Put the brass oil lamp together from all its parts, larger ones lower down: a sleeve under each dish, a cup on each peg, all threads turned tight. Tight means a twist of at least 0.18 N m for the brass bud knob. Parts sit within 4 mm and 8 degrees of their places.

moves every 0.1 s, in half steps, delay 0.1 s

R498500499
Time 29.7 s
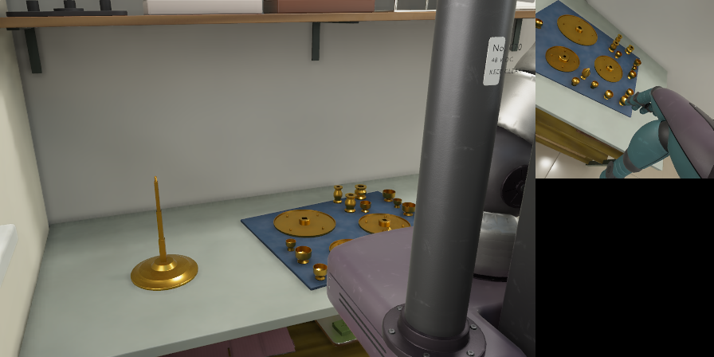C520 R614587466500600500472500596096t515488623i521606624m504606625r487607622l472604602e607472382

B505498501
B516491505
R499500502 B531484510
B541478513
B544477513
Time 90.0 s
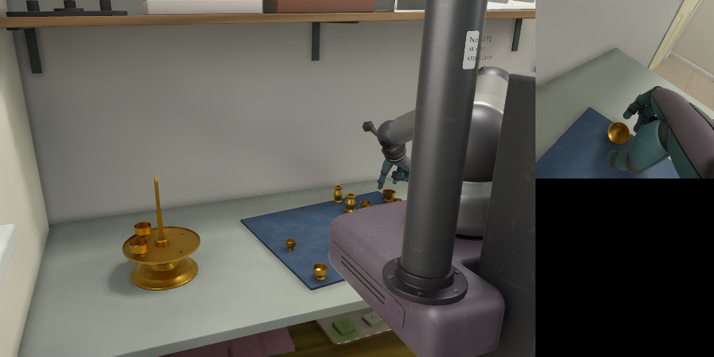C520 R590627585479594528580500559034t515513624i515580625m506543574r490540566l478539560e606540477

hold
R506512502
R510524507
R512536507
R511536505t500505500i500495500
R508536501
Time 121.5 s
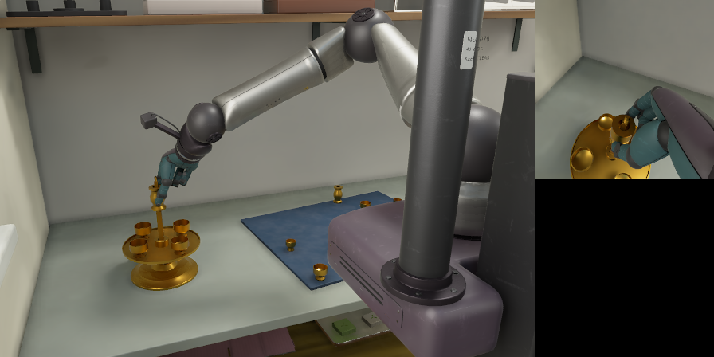C520 R436597487460591488472500596015t514526624i515567625m507545563r490543556l478542551e546513478

Rt503524492
R503502499501500503500
R503508499503500503500
R503514497503500503500
R503516497503500503500
R503512497
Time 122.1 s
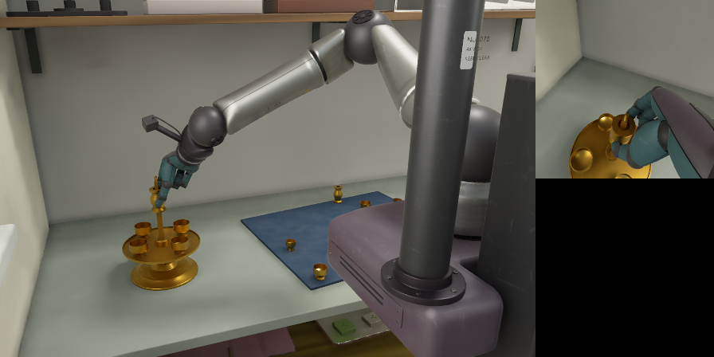C520 R436598487459590489472499596015t515526624i515567625m507545563r490543556l478542551e546514478

hold
hold
hold
R503498499
hold
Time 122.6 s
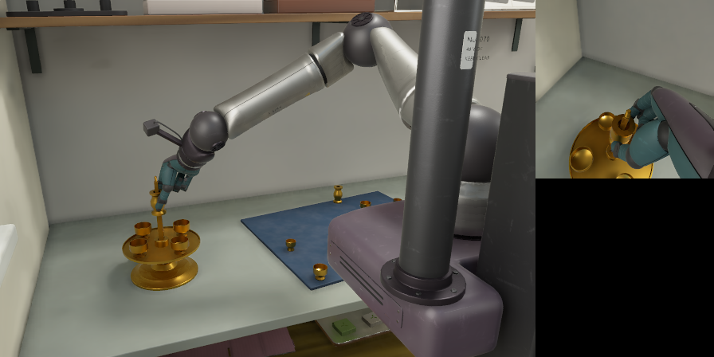C520 R436600487458590489472498596015t515526624i515567625m507545563r490543556l478542551e546515479

R503500499
R503518499
R503542499
R503566499
R503576499e483560514
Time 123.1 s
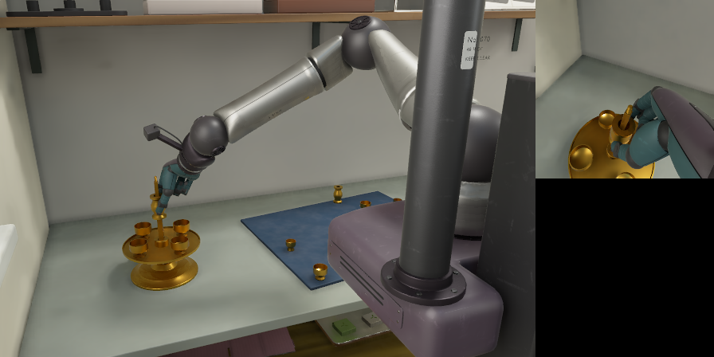C520 R436603487458590489472498596015t515526624i515567625m507545563r490543556l478542551e545516479

R503570499
R503558499
R503536499
hold
hold
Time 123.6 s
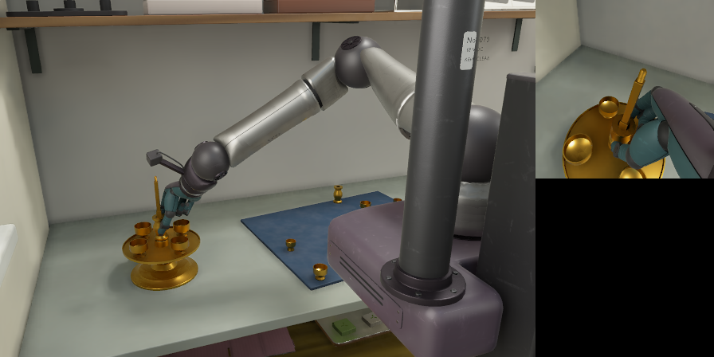C520 R436615487458590489472498596015t515526624i515567625m507545563r490543556l478542551e543525481

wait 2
Rt501514497i502487497
R503498499t500501500i500499500
Rt500498500i500502500
Rt500496500i500504500
R501496498t500493500i500508500m500499502r500499502l500499501
R504490500t500493500m500499506r500497503l500498503
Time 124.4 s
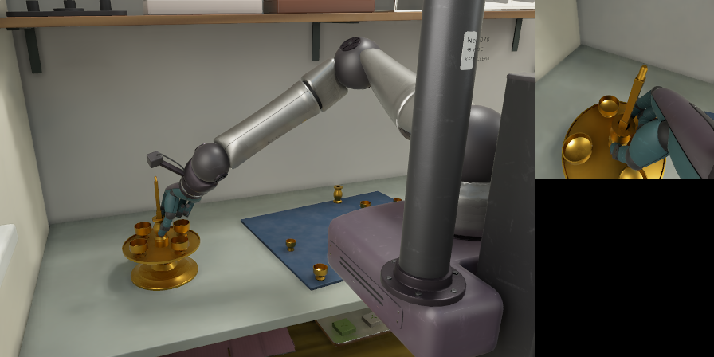C520 R436616487458590490472498596019t515523624i515570626m507545563r490543556l478542551e543526482

R522472505t500496500m500498507r500498506l501498506
R545456511500502500500i501501500m499499507r500500504l501499503
R579452523500510500500m499500505r500500503e569454502
R608462534500520500500t500499500m500501504r500500502l500500502e586458503
R630482543500530500500r500500502l500500502e594472504
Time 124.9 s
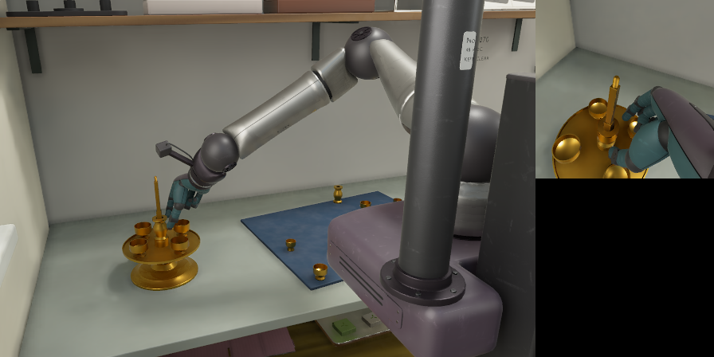C520 R443610489458590491474498597027t515517624i515576626m506543572r490541562l478540556e548521481

R641500548500536500500i500501500r500500502e594482504
R644510550498538499500r500500502l500500502e593488501
R646516550498540499500r500500502e592492499
R647518548498540499500e591494496
R646518550500540500500r500499501l501499501e588496493
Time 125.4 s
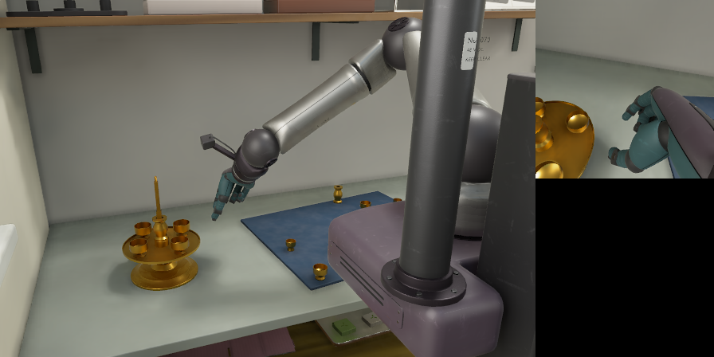C520 R466610498457590499495499600029t515517624i515577626m507544574r490541565l478540559e566517482

R646518550500540500500e590496489
R646518550500540500500e585496485
R646518550500542500500e584498482
R644518550500542500500e580498480
R644518550501542498500e577500479
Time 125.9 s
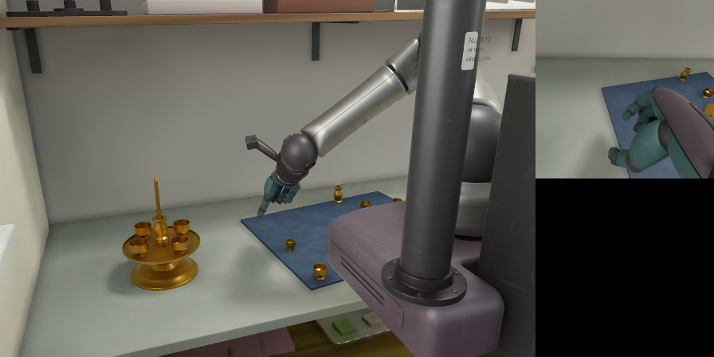C520 R497614509458590511524499597029t515517624i515577626m507544574r490540566l479539560e583516480

R644518550499542497500e576500476
R644518550498540499500
R644518550498540499500
R646518550500540500500e567502470
R644518550500542500500e563504471
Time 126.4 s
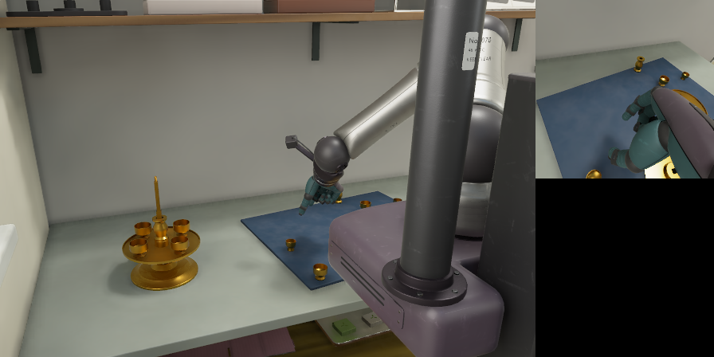C520 R524618520463590521549500587029t515517624i515577626m507544574r490540566l479539560e598516475

R644520550500542500500e560508472
R644520550500542500500e556510472
R643518551500540500500e549508473
R642518551500540500500e543510475
R640520550500540500500e540512478
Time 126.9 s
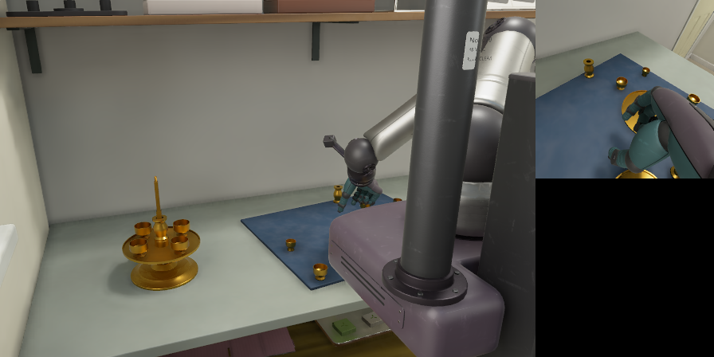C520 R552622530470590530571500570029t515517624i515577626m507544574r490540566l479539560e610517469

R632526547500538500500e533520484
R609536536498532499500e525530493
R578542525498522499500
R545534513
R520522504501506498500
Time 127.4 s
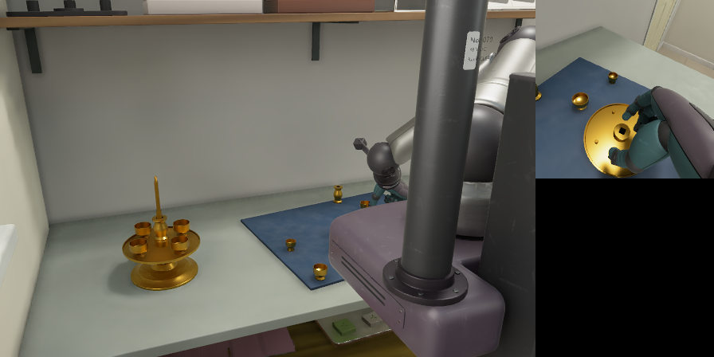C520 R574628538477591535584501554029t515517624i515577626m507544574r490540566l479539560e616521466

hold
hold
hold
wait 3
R497498497
hold
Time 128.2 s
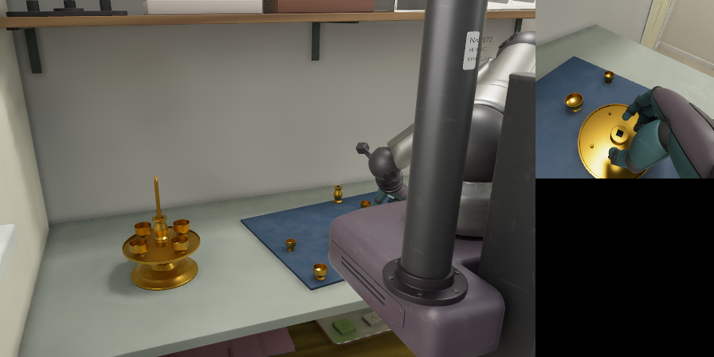C520 R576630539478591536585500552029t515517624i515577626m507544574r490540566l479539560e616523467

hold
hold
hold
R507518503
R514538508t500505500i500495500
R516550509
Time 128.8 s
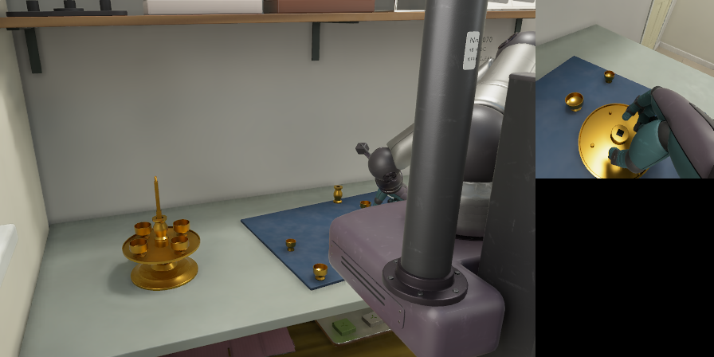C520 R576631539478591536585500552029t515517624i515577626m507544574r490540566l479539560e616523467

R513548506t500505500i500494500
R506534502t500504500i500494500
Rt500504500i500494500
Rt500504500i500494500
Rt500504500i500499500
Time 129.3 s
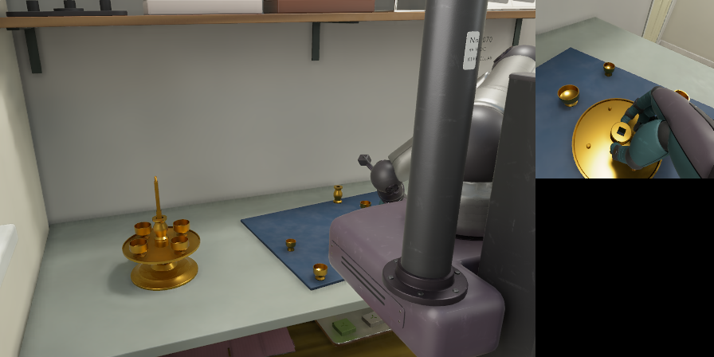C520 R578638541478591536585500552019t515523624i515569626m507544574r490540566l479539560e616529469

Rt500505500
Rt500510498i501487497m500500499r500501499l500500499
R501500498t501520494i503475492m500500497r500500497l500500497
Rt502528490i505467487l501500497
Rt502529489m500500497r500500497
Rt502530489m500500497r500500497l501501497
Ri505469487m500500497
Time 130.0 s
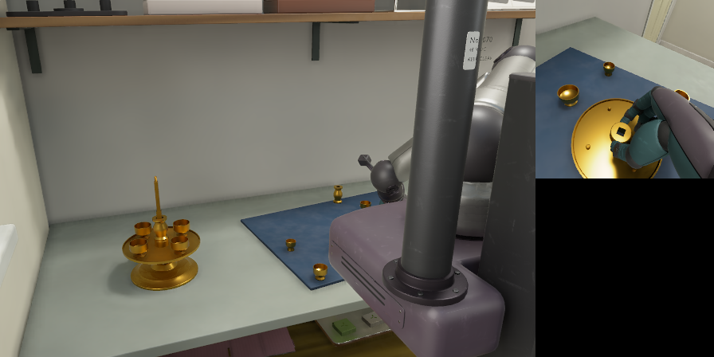C520 R578638541478591536585500552014t516526624i516566626m507544571r490540563l479539557e616530469

Rm500500497r500500497
Rm500500497r500500497l500500498
hold
R499496497m500500497r500501498l500500498
R499474497e506484492
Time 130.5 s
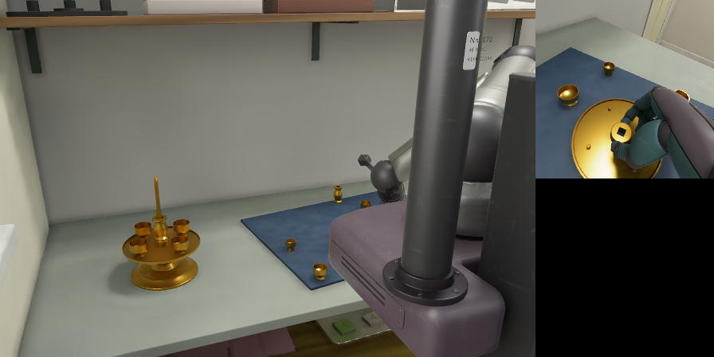C520 R578638541478591536585500552014t515526624i515566626m507544566r490540559l479540553e616530469

R495448496m500500497r500501498l500501499e504462486
R474416489500494500500t503527491i505472489m500501498r499501498l500501499e499440482
R446398479500486500500t504530489i506469487
R414404467500478500500r499502499l500501499
R389418459500472500500
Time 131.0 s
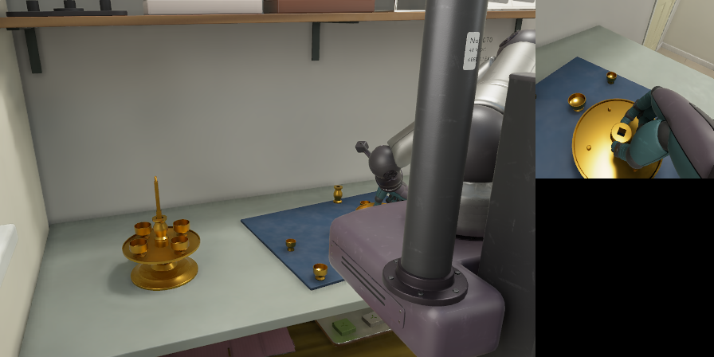C520 R574627539477591535583500555014t515526624i515566626m507545563r490541556l478541551e616522467

R375434452500468500500e465454505
R368440452500468500500
R369444450500466500500
R369442450500466500500
R367444449499466502500e450468511
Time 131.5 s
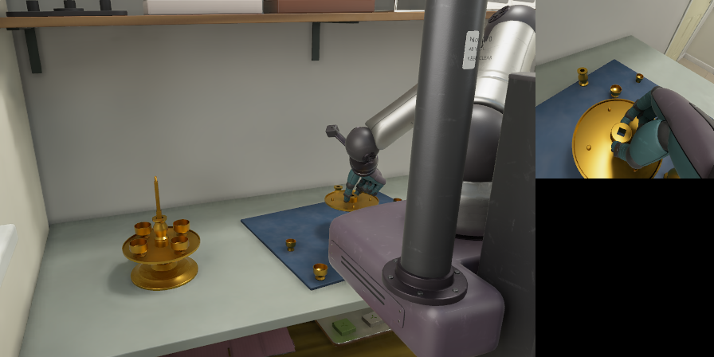C520 R550615530471591530571500571014t515526624i515566626m507545563r490543556l478542551e609512467

R367442451502466501500e451472512
R367444449499466502500
R369444450500466500500
R369444450500466500500e441472511
R367442451500466500500e439474510
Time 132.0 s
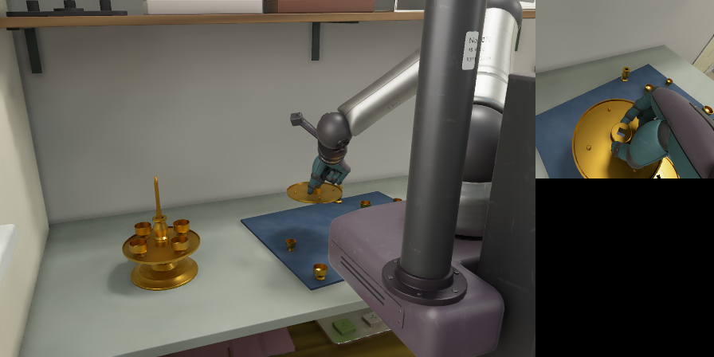C520 R527606522465591523555500584014t515526624i515566626m507545563r490543556l478542551e599506469

R367444449500466500500e439480510
R369444450500466500500
R369442450499466502500
R368442452501466503500
R368442452501466503500e433488508
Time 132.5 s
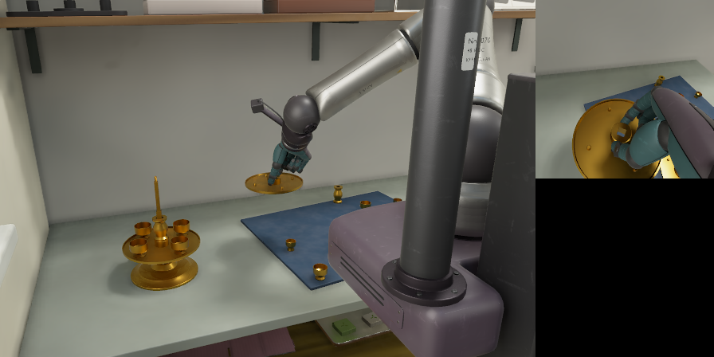C520 R498594511461591514533500594014t515526624i515566626m507545563r490543556l478542551e587501471

R367444451500466500500e431494509
R368444452500468500500e428496510
R367442449500470500500e425496507
R367442449499470502500
R367444449499470502500
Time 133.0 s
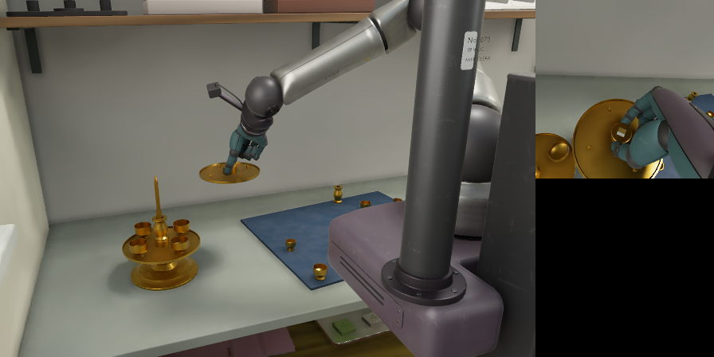C520 R475585503459591506514500599014t515526624i515566626m507545563r490543556l478542551e574499473

R368448447499468502500
R368452447502468501500e419512506
R372460444502466501500
R382470446502466501500
R406494455499472502500
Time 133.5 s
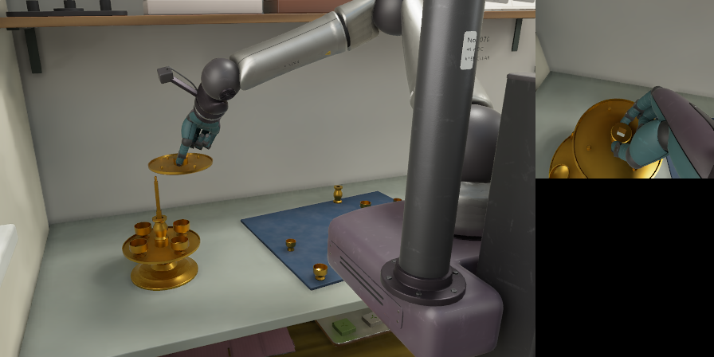C520 R449576493458591497493500600014t515526624i515566626m507545563r490543556l478542551e558500474

R436516468499480502500
R467522481
hold
hold
hold
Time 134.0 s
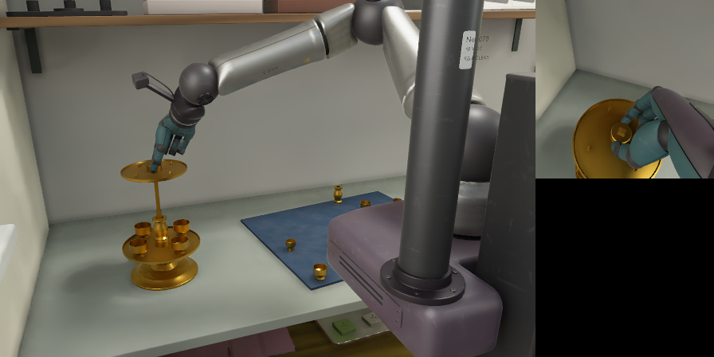C520 R435578487459591491480500598014t515526624i515566626m507545563r490543556l478542551e549504475

hold
hold
hold
R506496501
hold
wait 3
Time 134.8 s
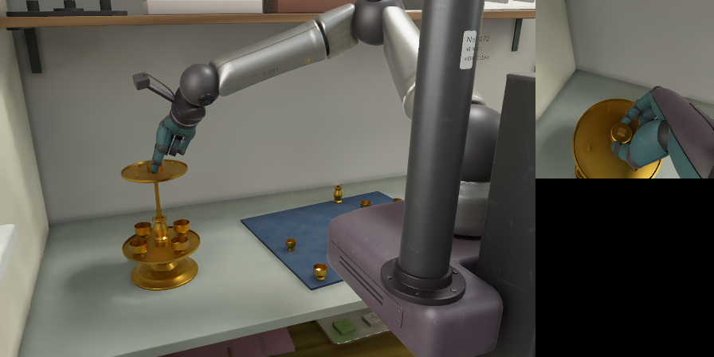C520 R436578487459591491480500598014t515526624i515566626m507545563r490543556l478542551e549504475

R503508497499502502500
R503524497498506504500
R503548497
R503564497e483540514
R503576497e481548518
R503580497
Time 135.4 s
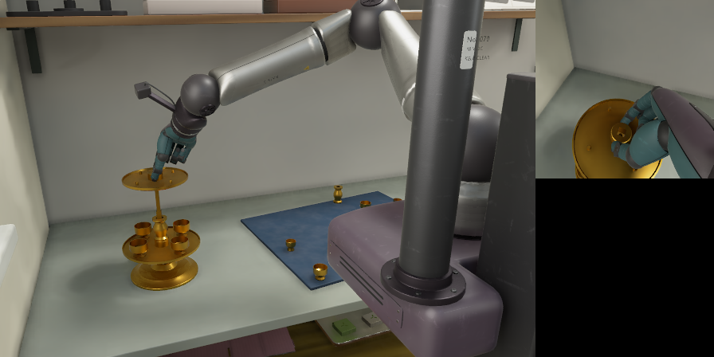C520 R436583487457590492482501598014t515526624i515566626m507545563r490543556l478542551e548507476

R503576497
R505568498
R503546497
hold
hold
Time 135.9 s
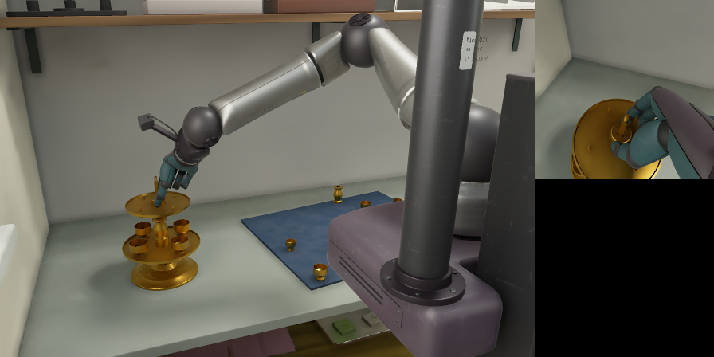C520 R436599487457590492482501598014t515526624i515566626m507545563r490543556l478542551e544515479

hold
hold
hold
R504500500
R504506500502498501500
